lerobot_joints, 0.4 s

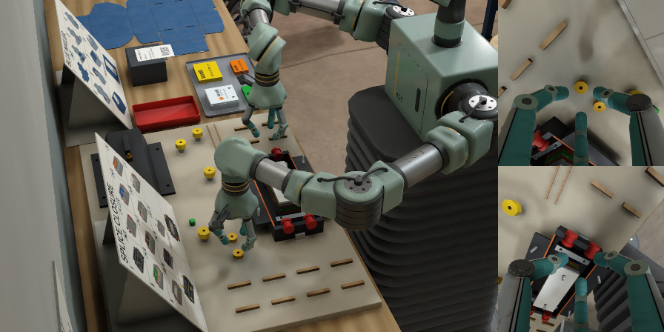R joints 104 34 -96 118 -112 104 50, 419 -128 144, 0 0 -100, -100 0 0, 40, tips 0 -28 146, 24 14 147, -24 14 146. L joints 88 28 -88 81 -129 111 7, 574 159 76, 0 0 -100, 98 -18 0, 39, tips 0 28 147, 24 -14 147, -24 -14 147. Torso joints 319. Base. Camera 851 1388 1291, -19 -76 -62, -96 26 -2
{"right_j1.pos": 103.9, "right_j2.pos": 34.5, "right_j3.pos": -96.4, "right_j4.pos": 118.3, "right_j5.pos": -112.1, "right_j6.pos": 104.3, "right_j7.pos": 50.1, "right_grip.pos": 28, "right_thumb_x.pos": 0.0, "right_thumb_y.pos": -28.4, "right_thumb_z.pos": 146.4, "right_index_x.pos": 24.0, "right_index_y.pos": 13.9, "right_index_z.pos": 146.5, "right_middle_x.pos": -23.6, "right_middle_y.pos": 13.7, "right_middle_z.pos": 146.5, "left_j1.pos": 87.8, "left_j2.pos": 28.0, "left_j3.pos": -87.7, "left_j4.pos": 81.0, "left_j5.pos": -128.5, "left_j6.pos": 110.8, "left_j7.pos": 6.6, "left_grip.pos": 28, "left_thumb_x.pos": 0.0, "left_thumb_y.pos": 27.6, "left_thumb_z.pos": 146.9, "left_index_x.pos": 24.0, "left_index_y.pos": -13.9, "left_index_z.pos": 146.7, "left_middle_x.pos": -23.9, "left_middle_y.pos": -13.7, "left_middle_z.pos": 146.6, "t1.pos": 319.2, "forward.pos": 0.0, "left.pos": 0.0, "turn_left.pos": 0.0}

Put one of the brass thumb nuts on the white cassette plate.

{"right_j1.pos": 103.9, "right_j2.pos": 34.5, "right_j3.pos": -96.4, "right_j4.pos": 118.2, "right_j5.pos": -112.1, "right_j6.pos": 104.3, "right_j7.pos": 50.0, "right_grip.pos": 28, "right_thumb_x.pos": 0.0, "right_thumb_y.pos": -28.6, "right_thumb_z.pos": 147.0, "right_index_x.pos": 24.5, "right_index_y.pos": 14.1, "right_index_z.pos": 146.5, "right_middle_x.pos": -23.8, "right_middle_y.pos": 14.0, "right_middle_z.pos": 146.6, "left_j1.pos": 85.5, "left_j2.pos": 27.8, "left_j3.pos": -87.8, "left_j4.pos": 79.9, "left_j5.pos": -129.1, "left_j6.pos": 108.8, "left_j7.pos": 7.2, "left_grip.pos": 28, "left_thumb_x.pos": 0.0, "left_thumb_y.pos": 27.7, "left_thumb_z.pos": 146.9, "left_index_x.pos": 23.9, "left_index_y.pos": -13.8, "left_index_z.pos": 146.7, "left_middle_x.pos": -24.2, "left_middle_y.pos": -13.7, "left_middle_z.pos": 146.5, "t1.pos": 319.1, "forward.pos": 0.0, "left.pos": 0.0, "turn_left.pos": 0.0}
